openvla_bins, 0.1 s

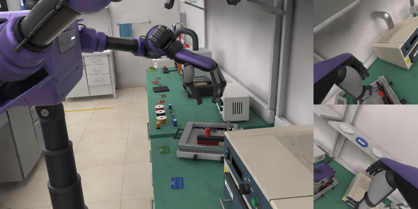R 140 -333 902, 7 94 33, 100 -8 2, 168, tips 26 -19 216, 37 182 218, 7 183 219, -22 184 213, -49 181 180. L 222 -27 1257, 24 93 27, -93 14 33, 40, tips 26 -49 218, 37 -115 220, 7 -115 220, -22 -116 213, -48 -120 191. Camera 1538, -7 -94 -33

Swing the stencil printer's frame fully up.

127 121 125 128 128 128 255 128 128 128 128 128 128 128 128 128 128 128 128 128 128 128 128 122 126 128 128 128 62 128 128 128 128 128 128 128 128 128 128 128 128 128 128 128
